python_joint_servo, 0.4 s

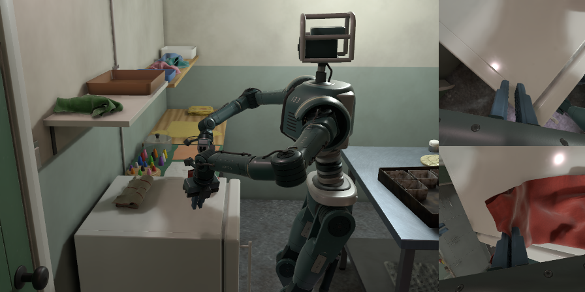R joints 76 46 -95 95 111 -46 36, 477 -92 100, 3 64 -76, -2 -76 -64, 2. L joints 71 68 -84 108 88 -59 -22, 459 256 113, 21 -35 -91, -86 -50 0, 11. Torso joints 470. Base. Camera 291 1581 773, 6 -95 -32, -100 -7 0
right.servo_j([1.327, 0.802, -1.664, 1.655, 1.938, -0.811, 0.630])
right.gripper.move(0.002)
left.servo_j([1.241, 1.181, -1.469, 1.889, 1.537, -1.024, -0.379])
left.gripper.move(0.011)
torso.move(0.470)
base.move(0.000, 0.000, 0.000)

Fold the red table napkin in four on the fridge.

right.servo_j([1.314, 0.812, -1.651, 1.652, 1.956, -0.811, 0.604])
right.gripper.move(0.000)
